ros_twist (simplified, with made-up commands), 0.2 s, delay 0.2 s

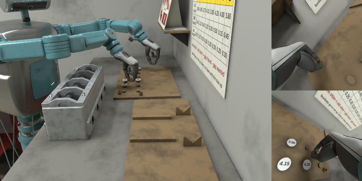R 609 32 59, 0 0 -100, 97 -24 0, 1, tips 15 35 124, 16 59 125, 7 44 66. L 668 296 70, 1 1 -100, -100 1 -1, 2, tips 15 -33 124, 16 -57 126, 7 -44 66. Base. Camera 917 -991 430, -25 89 -38, 97 25 -4

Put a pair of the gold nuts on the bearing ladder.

right_twist: {linear: {x: -0.020, y: 0.002, z: 0.024}, angular: {x: 0.00, y: 0.00, z: 0.00}}
right_gripper: {position: 0.000}
right_thumb: {thumb_x: 0.000, thumb_y: 0.000, thumb_z: 0.000}
right_index: {index_x: 0.000, index_y: 0.000, index_z: 0.000}
right_middle: {middle_x: 0.000, middle_y: 0.005, middle_z: -0.004}
left_twist: {linear: {x: -0.067, y: -0.024, z: 0.036}, angular: {x: 0.01, y: -0.04, z: -0.08}}
left_gripper: {position: 0.000}
left_thumb: {thumb_x: 0.000, thumb_y: 0.000, thumb_z: 0.000}
left_index: {index_x: 0.000, index_y: 0.000, index_z: 0.000}
left_middle: {middle_x: 0.000, middle_y: -0.005, middle_z: -0.009}
cmd_vel: {linear: {x: 0.000, y: 0.000}, angular: {z: 0.00}}
